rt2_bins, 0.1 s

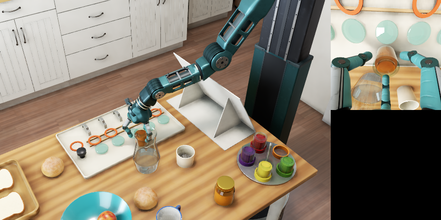R 533 -205 65, 0 0 -100, -82 57 1, 70, tips 0 -43 152, 38 22 152, -37 22 153. Base. Camera 1209 698 1155, -51 -57 -65, -74 67 0

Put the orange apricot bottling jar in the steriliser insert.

0 128 128 128 128 128 128 135 128 128 128 128 128 128 128 128 128 128 128 128
